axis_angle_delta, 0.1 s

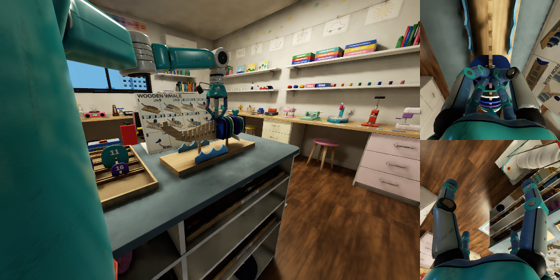R 371 -196 1179, 0 0 -100, 0 100 0, 126, tips 0 -73 123, 72 0 123, 0 72 123, -72 0 123. L 528 525 1008, 1 0 -100, -74 67 -1, 6, tips 0 10 122, 10 0 122, 0 -10 122, -9 0 122. Base. Head 52 17. Camera 134 73 1090, 59 75 -30, 78 -62 0

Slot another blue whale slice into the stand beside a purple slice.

right position: 0.0 0.0 0.0
left position: 0.0 0.0 -0.1; rotation: -0.89 0.45 -0.08 0.1; gripper: 0.0; thumb: 0.0 -0.5 -0.3; index: -0.7 0.0 -0.4; middle: 0.0 0.8 -0.4; ring: 0.7 0.0 -0.4
